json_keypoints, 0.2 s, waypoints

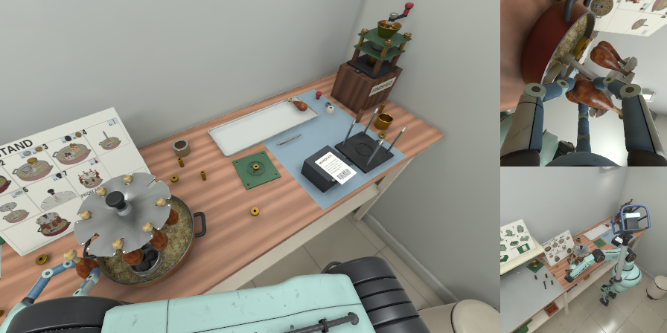R 335 409 126, 54 -80 -25, 15 -20 97, 35, tips 0 -23 146, 21 13 146, -25 14 146. Base. Head -32 52. Camera 36 171 670, 52 -33 -79, -53 -85 0
{"arm": {"points": [269.6, 505.4, 156.3, 330.7, 414.8, 99.7, 338.8, 403.7, 152.8], "thumb": [0.0, -23.3, 145.9], "index": [21.0, 13.1, 146.2], "middle": [-24.5, 13.8, 145.9]}, "base": [0.0, 0.0, 0.000], "head": [-0.558, 0.906]}

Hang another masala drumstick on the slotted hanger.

{"arm": {"points": [277.3, 495.0, 156.0, 339.2, 402.5, 107.0, 345.3, 394.7, 145.6], "thumb": [0.0, -10.3, 140.5], "index": [4.1, 4.8, 138.2], "middle": [-6.5, 3.8, 137.9]}, "base": [0.0, 0.2, 0.000]}
